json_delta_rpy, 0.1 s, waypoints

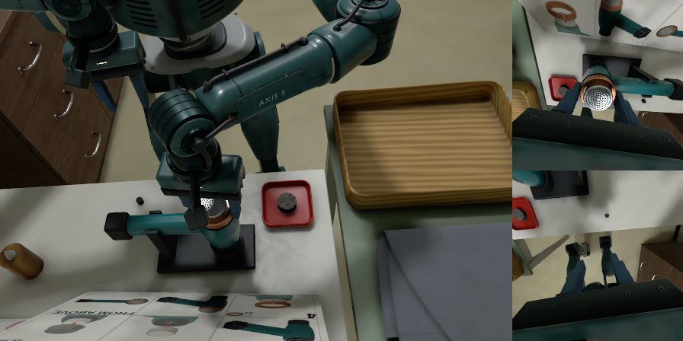R 296 -107 228, 0 -1 -100, 0 -100 1, 46. L 499 13 162, -1 0 -100, -29 -96 0, 58. Base. Camera 812 80 710, -56 1 -83, 16 98 -9

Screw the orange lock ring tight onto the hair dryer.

{"right": {"position": {"x": 0.0, "y": 0.1, "z": -0.5}, "rotation": {"roll": 0.7, "pitch": -0.3, "yaw": 0.0}}, "left": {"position": {"x": 0.1, "y": 0.0, "z": -1.1}, "rotation": {"roll": 0.0, "pitch": 0.0, "yaw": -9.0}, "grip": 0.44}}
